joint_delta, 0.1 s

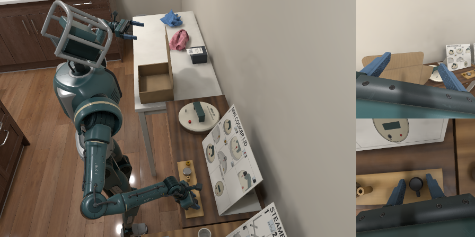R joints -44 60 22 112 53 -49 -164, 347 -479 32, 47 -2 -88, -6 -100 -1, 47. L joints -15 42 63 117 115 -73 134, 359 435 399, 82 -57 -7, -57 -81 -13, 110. Torso joints 502. Base. Camera 132 -1039 1196, 19 67 -72, 94 -33 -5

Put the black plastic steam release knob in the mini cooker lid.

R500500500500500500500460 B500500500
